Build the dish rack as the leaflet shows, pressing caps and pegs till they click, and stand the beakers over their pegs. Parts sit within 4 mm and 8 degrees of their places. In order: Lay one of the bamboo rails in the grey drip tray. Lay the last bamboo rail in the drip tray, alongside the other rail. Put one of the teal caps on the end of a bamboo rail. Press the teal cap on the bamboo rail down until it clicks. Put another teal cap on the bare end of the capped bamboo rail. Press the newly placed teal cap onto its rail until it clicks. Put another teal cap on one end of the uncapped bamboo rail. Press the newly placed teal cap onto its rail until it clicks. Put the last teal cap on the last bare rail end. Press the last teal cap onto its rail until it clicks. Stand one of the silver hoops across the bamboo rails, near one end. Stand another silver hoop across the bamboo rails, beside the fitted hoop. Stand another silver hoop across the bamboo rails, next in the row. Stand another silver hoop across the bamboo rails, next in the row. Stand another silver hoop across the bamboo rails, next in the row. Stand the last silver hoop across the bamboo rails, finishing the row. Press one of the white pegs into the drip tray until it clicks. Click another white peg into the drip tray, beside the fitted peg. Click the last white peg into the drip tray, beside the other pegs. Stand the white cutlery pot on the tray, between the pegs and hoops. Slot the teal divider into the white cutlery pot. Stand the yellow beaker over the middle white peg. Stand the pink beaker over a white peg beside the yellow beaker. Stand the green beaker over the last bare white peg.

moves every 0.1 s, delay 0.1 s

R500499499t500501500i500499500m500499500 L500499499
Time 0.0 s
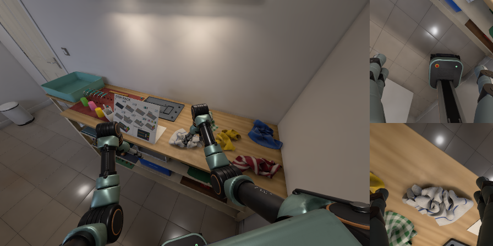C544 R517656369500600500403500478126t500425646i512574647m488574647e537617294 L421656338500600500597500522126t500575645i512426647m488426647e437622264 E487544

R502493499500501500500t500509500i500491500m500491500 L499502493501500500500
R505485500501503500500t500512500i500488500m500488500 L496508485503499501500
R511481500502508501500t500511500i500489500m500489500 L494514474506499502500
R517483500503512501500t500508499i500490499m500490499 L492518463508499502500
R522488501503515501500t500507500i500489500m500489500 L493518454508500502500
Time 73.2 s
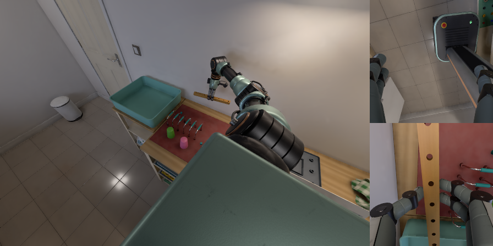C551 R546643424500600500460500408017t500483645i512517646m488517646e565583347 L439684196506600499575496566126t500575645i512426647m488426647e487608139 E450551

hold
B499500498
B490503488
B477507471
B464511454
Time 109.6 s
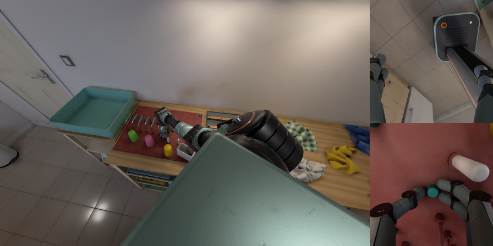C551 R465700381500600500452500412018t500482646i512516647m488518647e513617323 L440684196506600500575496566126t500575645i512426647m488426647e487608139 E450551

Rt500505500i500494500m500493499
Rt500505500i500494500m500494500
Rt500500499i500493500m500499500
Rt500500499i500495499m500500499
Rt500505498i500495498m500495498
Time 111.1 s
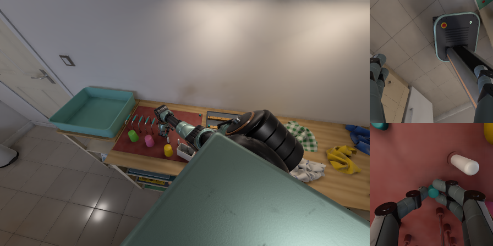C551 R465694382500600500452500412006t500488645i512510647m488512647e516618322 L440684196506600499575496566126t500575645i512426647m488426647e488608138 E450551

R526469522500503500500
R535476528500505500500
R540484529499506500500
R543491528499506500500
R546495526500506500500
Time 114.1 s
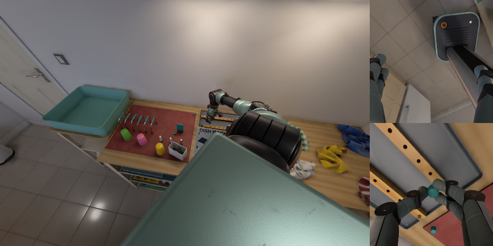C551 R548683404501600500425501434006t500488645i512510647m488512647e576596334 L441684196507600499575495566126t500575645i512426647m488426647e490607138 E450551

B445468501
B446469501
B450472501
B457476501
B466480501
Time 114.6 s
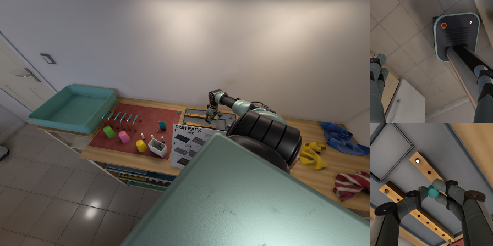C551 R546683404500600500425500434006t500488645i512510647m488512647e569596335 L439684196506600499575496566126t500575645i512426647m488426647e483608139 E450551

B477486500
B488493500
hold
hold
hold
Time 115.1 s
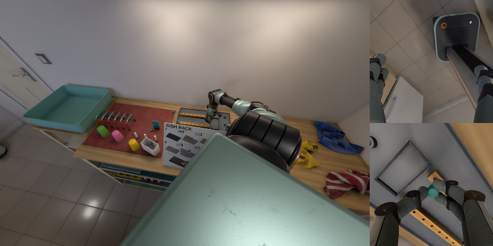C551 R546683404500600500425500434006t500488645i512510647m488512647e571596334 L438684196506600499575496566126t500575645i512426647m488426647e485608138 E450551

hold
hold
hold
hold
Ri500496499
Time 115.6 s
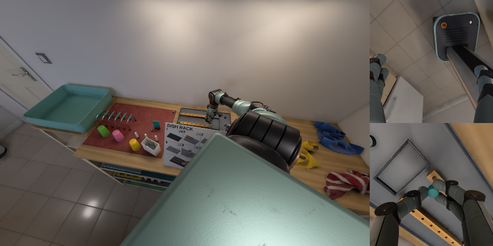C551 R547683404500600500425500434006t500488645i512510647m488512647e572596334 L439684196506600499575496566126t500575645i512426647m488426647e486608139 E450551

hold
hold
R500502497
R500507495
R499512495
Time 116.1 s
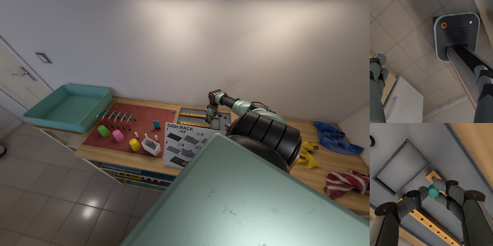C551 R547684403500600500425500434006t500488645i512511647m488512647e573596334 L439684196506600499575496566126t500575645i512426647m488426647e487608138 E450551

R499513497
R499509498
R499502499501500500500
hold
hold
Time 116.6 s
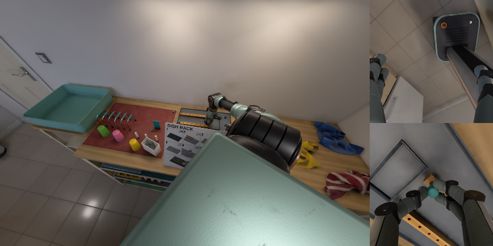C551 R547689402500600500425500434006t500488645i512511647m488512647e570600333 L439684196506600499575496566126t500575645i512426647m488426647e487608138 E450551

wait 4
R499498499
hold
hold
hold
R500503500
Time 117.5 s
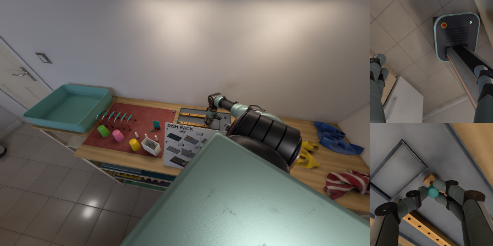C551 R546689403500600500425500434006t500488645i512511647m488512647e570600333 L439684196506600499575496566126t500575645i512426647m488426647e487608139 E450551

R501507500
R500507499
R500506499
R500506499
R500506499
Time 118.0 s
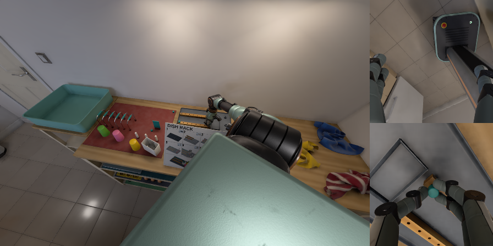C551 R547692403500600500425500434006t500488645i512511647m488512647e568602333 L439684196506600499575496566126t500575645i512426647m488426647e487608138 E450551

R500503499
R500500499
R500499499
hold
Rt500505498m500494497
Rt500502499i500499499m500498499
Rt500499500i500501500m500501500
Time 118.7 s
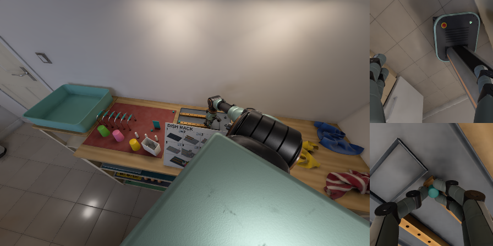C551 R547694403500600500425500434007t500488645i512511647m488512647e567603333 L439684196506600499575496566126t500575645i512426647m488426647e487608138 E450551

Rt500498500i500502500m500502500
Rt500497500i500504500m500503500
Rt500496500i500505500m500504500
Rt500494500i500509500m500507500
Rt500496500i500506500m500504500
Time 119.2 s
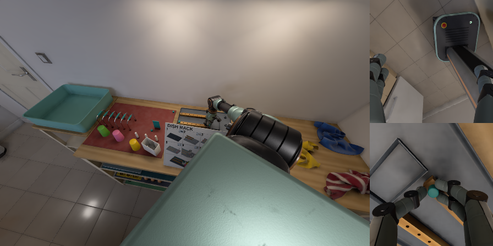C551 R547694403500600500425500434013t500484646i512514647m488515647e567603333 L439684196506600499575496566126t500575645i512426647m488426647e487608138 E450551

hold
Rt500499500i500500499
hold
hold
R500492499
R499486498
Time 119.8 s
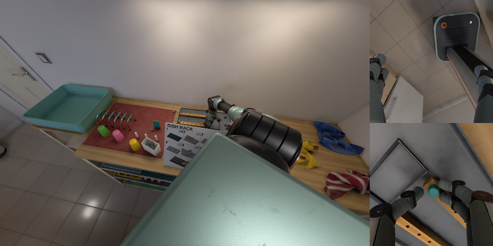C551 R547694403500600500425500434022t500480646i512519646m488519647e567603333 L439684196506600499575496566126t500575645i512426647m488426647e487608139 E450551

R495487495
R491492492
R489497491
R489500491
R493504493
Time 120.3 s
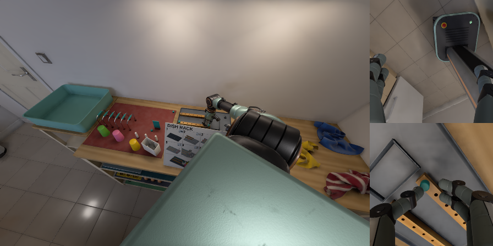C551 R543690400500600500425500434022t500480646i512519646m488519647e571601332 L439684196506600499575496566126t500575645i512426647m488426647e487608139 E450551

R497506497
R499507499
R499509499
hold
R499508498
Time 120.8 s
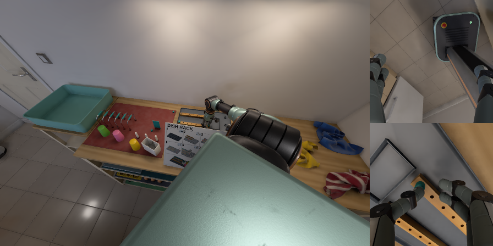C551 R542691400501600501425502434021t500481645i512519646m488519647e569602332 L439684197506600500575496566126t500575645i512426647m488426647e487608140 E450551

Rt500498501
hold
R499507499t500498502
R500501499
R501496500
R506496504
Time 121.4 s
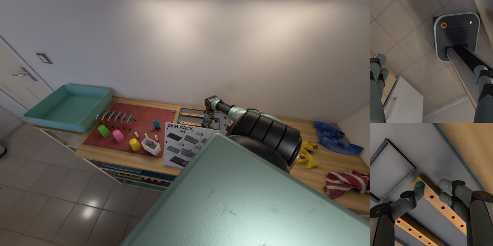C551 R542691400501600501425502434022t500480645i512519646m488519647e570602332 L439684197506600500575496566126t500575645i512426647m488426647e487608139 E450551

R510497508
R511500508t500501499
R509504505
R504508502
R501510500
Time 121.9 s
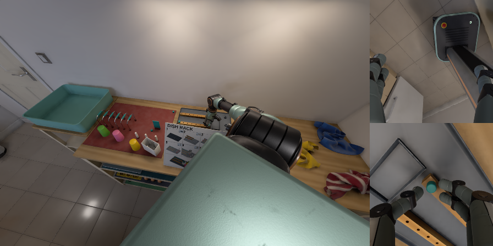C551 R546691403500600500425500434022t500480646i512519646m488519647e568601333 L439684196506600499575496566126t500575645i512426647m488426647e487608139 E450551

hold
R500501499
R500499499
hold
Rt500504500i500496500m500495500
Rt500505500m500494500
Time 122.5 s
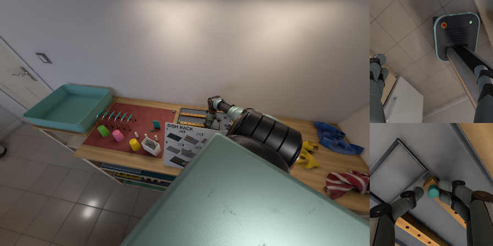C551 R547694403500600500425500434022t500480645i512519646m488519647e566603333 L439684196506600499575496566126t500575645i512426647m488426647e487608139 E450551

Ri500496500
Rt500505500i500496500m500494499
Rt500505500i500496500m500494499
Rt500505500i500496500m500499499
Rt500499500i500495500
Rt500499500i500498500
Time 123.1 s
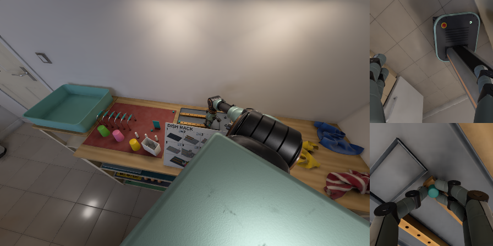C551 R547694403500600500425500434009t500487646i512512647m488514647e566603333 L439684196506600499575496566126t500575645i512426647m488426647e487608139 E450551

Rt500503499m500496499
hold
hold
Ri500499499
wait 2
R500496499
R500494499
R500494499
hold
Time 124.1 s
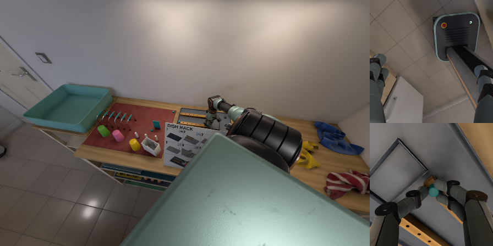C551 R547693403500600500425500434009t500487646i512512646m488514647e567602333 L439684196506600499575496566126t500575645i512426647m488426647e487608138 E450551

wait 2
Rt500502499m500498499
R500499499t500501500i500499500m500499500
Rt500499500i500501500m500501500
Rt500497500i500503500m500503500
Rt500496500i500504500m500504500
Rt500496500i500504500m500504500
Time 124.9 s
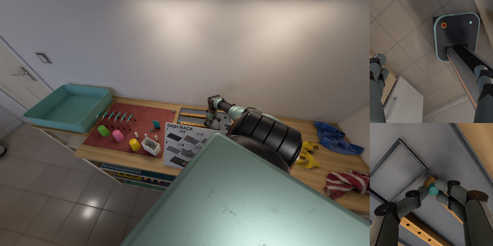C551 R547693403500600500425500434011t500486646i512513646m488515647e567602333 L439684196506600499575496566126t500575645i512426647m488426647e487608138 E450551

Rt500496500
Rt500498500m500500499
hold
Rm500499500
Rm500499500
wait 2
R500488499t500495499i500506500m500505500
R500478499
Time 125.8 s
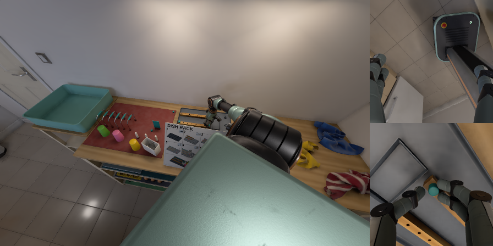C551 R547693403500600500425500434017t500482646i512516646m488517647e567602333 L439684196506600499575496566126t500575645i512426647m488426647e487608138 E450551

R500475499t500495500
R500479498t500498500
R499486499
hold
hold
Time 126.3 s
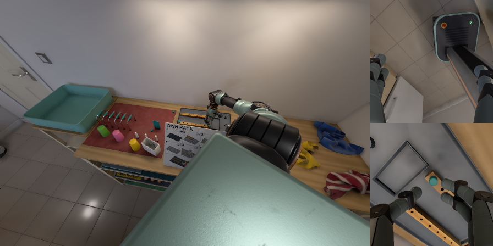C551 R547683403500600500425501434028t500477645i512522646m488522647e574595334 L439684196506600499575496566126t500575645i512426647m488426647e487608139 E450551

hold
R500499499 B500500501
B503499510
B508496527
B513494545
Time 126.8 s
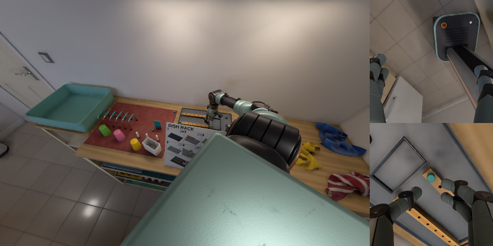C551 R546683403500600500425500434028t500477645i512522646m488522647e574596334 L439684196506600500575496566126t500575645i512426647m488426647e487608139 E450551

B516493556
B517493559
B516493557
B513495545
B508497529
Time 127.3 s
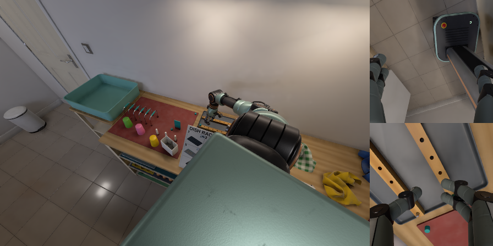C551 R547683402500600500425500434028t500477645i512522646m488522647e577595331 L440684196506600499575496566126t500575645i512426647m488426647e486608137 E450551

B504498514
B503496516
B507490531
B512484548
B515481557
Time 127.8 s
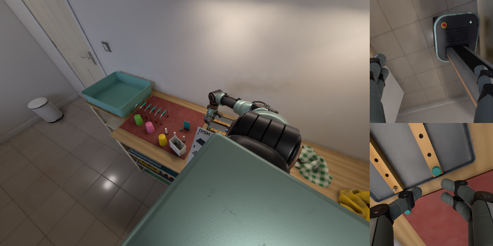C551 R546682404500600501425501434028t500477645i512522646m488522647e575596334 L439684197506600500575495566126t500575645i512426647m488426647e485608140 E450551

B516480561
B514482555
B511486543
B507493526
hold
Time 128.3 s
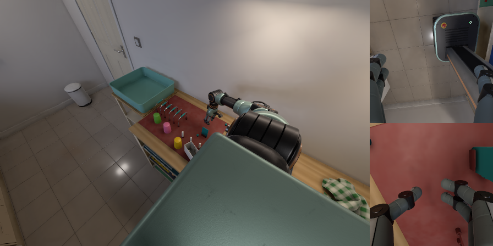C551 R546684402500600500425500434028t500477645i512522646m488522647e575595331 L439684195506600499575496566126t500575645i512426647m488426647e486608136 E450551

hold
hold
hold
hold
hold
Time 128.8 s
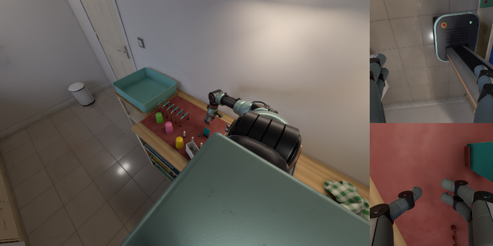C551 R547683403500600500425500434028t500477645i512522646m488522647e574596335 L439684197506600500575496566126t500575645i512426647m488426647e487608139 E450551

hold
hold
hold
R495491500500503500500
R490485504500507500500
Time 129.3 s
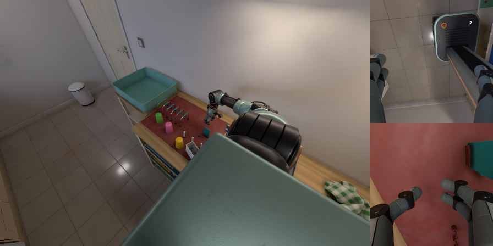C551 R546683403500600500425500434028t500477645i512522646m488522647e574595334 L439684196506600499575496566126t500575645i512426647m488426647e487608139 E450551

R483484507500512500500
R477487508500516500500
R474490507500519500500
R476493506500519500500
R478495504500519500500
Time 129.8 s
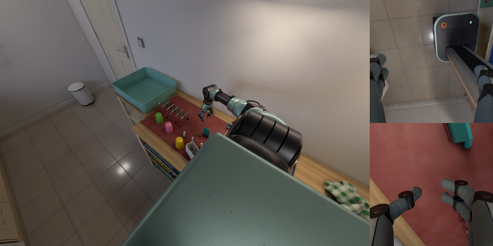C551 R537677406500600500412500453028t500477645i512522646m488522647e569597336 L439684196506600499575496566126t500575645i512426647m488426647e487608138 E450551

R480496502500519500500
R482497500501519500500
R484497499501519500500
R486498498500519500500
R487498496500519500500
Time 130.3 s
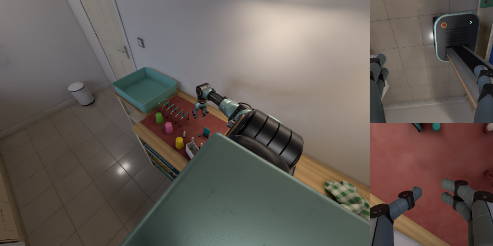C551 R526675408500600500400500490028t500477645i512522646m488522647e561601337 L439684196506600499575496566126t500575645i512426647m488426647e487608138 E450551

R489499494500519500500
R491499492500520500500
R493499490500519500500
R495499488500519500500
R497500486500519500500
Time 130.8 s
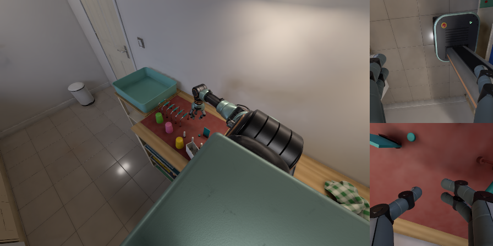C551 R522675405500600500403500522028t500477645i512522646m488522647e559603336 L439684196506600499575496566126t500575645i512426647m488426647e487608138 E450551

R499500485500519500500
R500501484500519500500
R502502482500519500500
R504503480500519501500
R505504478500520501500
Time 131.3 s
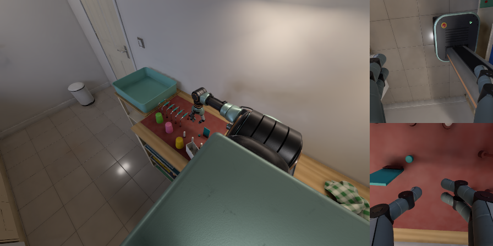C551 R521676396501600500418501558028t500477645i512522646m488522647e565603333 L439684196506600499575496566126t500575645i512426647m488426647e487608138 E450551

R508506476500520500500
R509508475500519500500
R510513476500517500500
R509518478500515500500
R506521486500509500500
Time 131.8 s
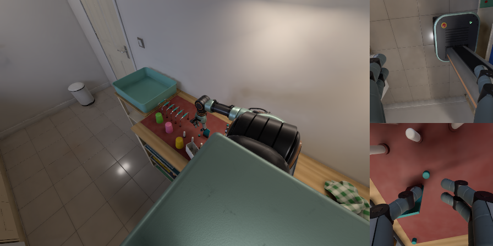C551 R526682384501600500442500582028t500477645i512522646m488522647e576600329 L439684196506600499575496566126t500575645i512426647m488426647e487608139 E450551

R502520493500504500500
R500512498
hold
hold
hold
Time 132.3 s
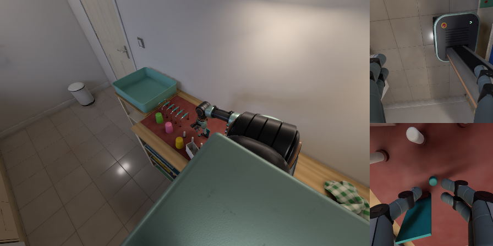C551 R527689382500600500448500585028t500477645i512522646m488522647e575604325 L439684196506600499575496566126t500575645i512426647m488426647e487608138 E450551

R501507499
R501516500
R500519500500500501500
R500517500
R500514499500500500500
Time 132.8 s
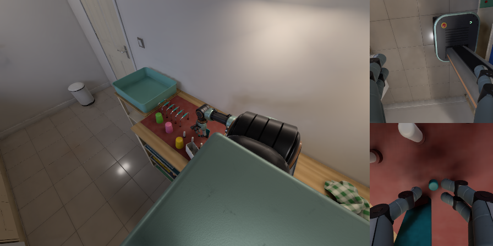C551 R527696382500600500447500585028t500477645i512522646m488522647e572608323 L439684196506600499575496566126t500575645i512426647m488426647e487608139 E450551

R500511499
R500506499
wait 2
R500499499t500504500i500496500m500496500
Rt500505500i500495500m500495500
Rm500495500
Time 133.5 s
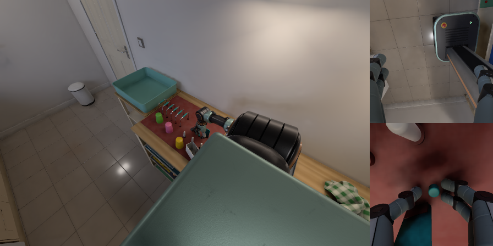C551 R527700382500600500448500585027t500478645i512522646m488521647e569611322 L439684196506600499575496566126t500575645i512426647m488426647e487608139 E450551

Rt500505500i500495500m500495500
Rt500505500i500495500m500495500
Ri500495500m500495500
Rt500505500i500495500m500495500
Rt500505500i500495500m500495500
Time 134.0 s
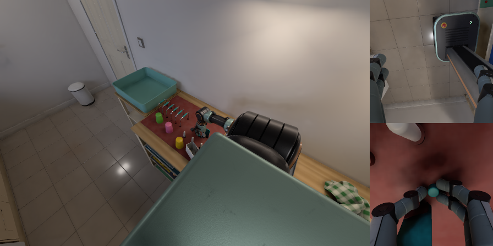C551 R527700382500600500448500585012t500485645i512514647m488514647e569611322 L439684196506600499575496566126t500575645i512426647m488426647e487608139 E450551

Rt500499500i500498500m500497500
Rt500503499i500498499m500497499
Rt500506497i500495498m500495498
Rt500508497i500496498m500496498
Rt500508497i500495498m500495498
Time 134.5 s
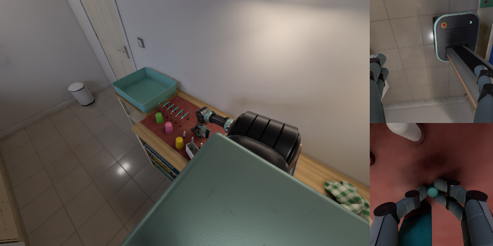C551 R527700382500600500448500585008t500487646i512512647m488511647e569611322 L439684196506600499575496566126t500575645i512426647m488426647e487608139 E450551

hold
hold
R500492499
R500483499
R500475500
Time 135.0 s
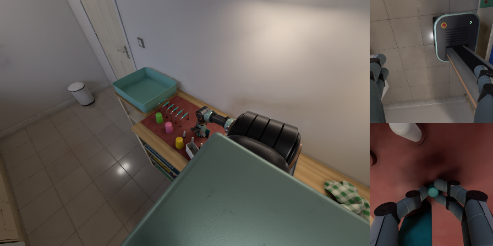C551 R527698382500600500448500585007t500487645i512512647m488511647e570610322 L439684196506600499575496566126t500575645i512426647m488426647e487608139 E450551

R500470501
R500460503500501500500
R501454506500502500500
R503451511500503500500
R504453516499505500500
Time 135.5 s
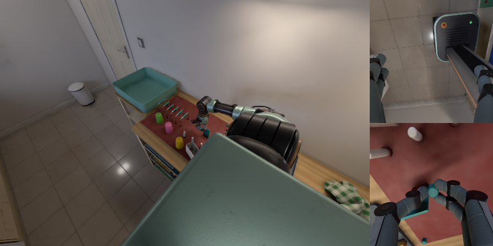C551 R527678384500600501449499586007t500487645i512512647m488511647e579597329 L439684196506600499575496566126t500575645i512426647m488426647e487608139 E450551

R507458524499507500500
R511463531500509500500
R518474537500511500500
R524485539500513500500
R530493537500514501500
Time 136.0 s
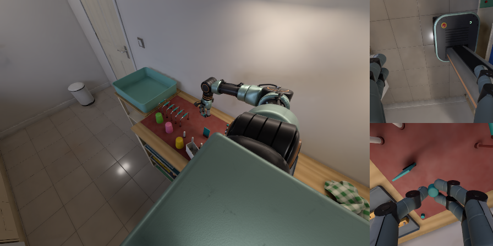C551 R534660400500600500464500593007t500487645i512512647m488511647e581579339 L439684196506600499575496566126t500575645i512426647m488426647e487608139 E450551

R535498534500514500500
R538501529501513500500
R536502522501511499500
R526506513501508499500
R514510505
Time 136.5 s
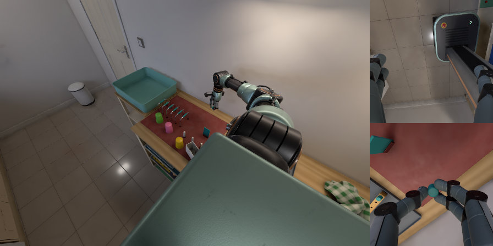C551 R552660416500600500486500599007t500487645i512512647m488511647e574583341 L439684196506600499575496566126t500575645i512426647m488426647e487608138 E450551

R506507501501501499500
R502502500
hold
hold
B499500499
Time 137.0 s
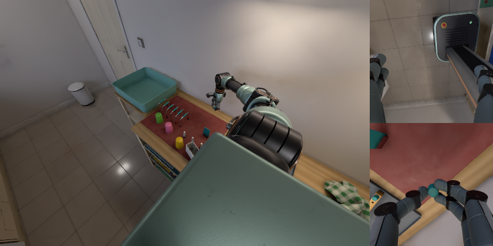C551 R555663417500600500488500599007t500487645i512512647m488511647e572586341 L439684196506600499575496566126t500575645i512426647m488426647e487608138 E450551

B491501494
B476502485
B461504475
B451506468
B448506466
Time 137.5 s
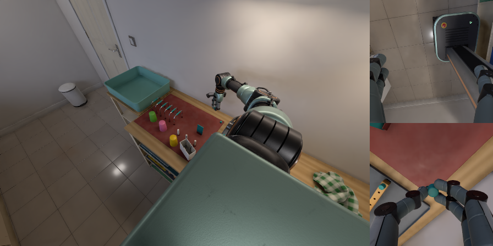C551 R556664416501600500488500599007t500487645i512512647m488511647e576585339 L441684195507600499575496566126t500575645i512426647m488426647e490607135 E450551

B452505469
B466504478
B482503488
B490501493
B483499489
